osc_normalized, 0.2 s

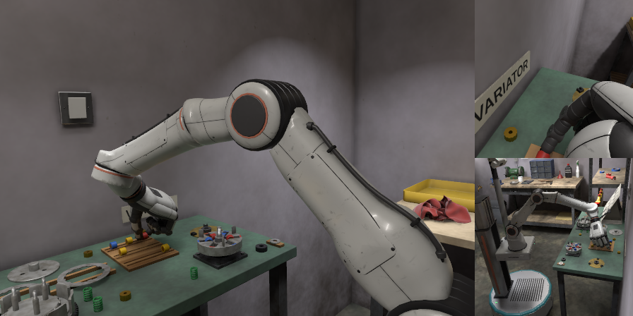R 792 -209 30, 44 -11 -89, -26 -96 -1, 0, tips 30 52 178, 31 83 176, 9 62 105, -14 56 94, -30 54 88. Camera 66 444 370, 53 -84 -14, -85 -53 -3

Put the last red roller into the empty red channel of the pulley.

[-0.024, -0.004, 0.070, 0.000, 0.016, 0.055, 0.99, 0.000, 0.000, 0.000, 0.000, 0.000, 0.000, 0.000, 0.000, 0.000, 0.000, 0.000, 0.000, 0.000, 0.000, 0.000]
